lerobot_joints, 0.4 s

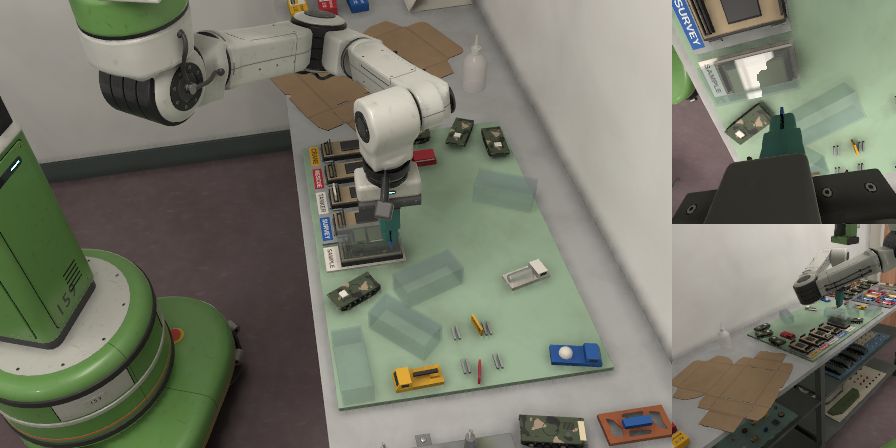R joints -74 69 91 128 -73 -101 -161, 638 49 114, 1 0 -100, 95 32 1, 2. Torso joints 313. Base. Camera 802 -723 935, -22 67 -71, 97 23 -8
{"j1.pos": -74.0, "j2.pos": 69.4, "j3.pos": 91.1, "j4.pos": 128.0, "j5.pos": -72.5, "j6.pos": -101.5, "j7.pos": -161.1, "grip.pos": 2, "t1.pos": 313.1, "forward.pos": 0.0, "left.pos": 0.0, "turn_left.pos": 0.0}

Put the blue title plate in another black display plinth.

{"j1.pos": -98.0, "j2.pos": 71.8, "j3.pos": 96.8, "j4.pos": 138.2, "j5.pos": -73.0, "j6.pos": -99.3, "j7.pos": -150.6, "grip.pos": 0, "t1.pos": 312.4, "forward.pos": -0.1, "left.pos": 0.0, "turn_left.pos": 0.0}
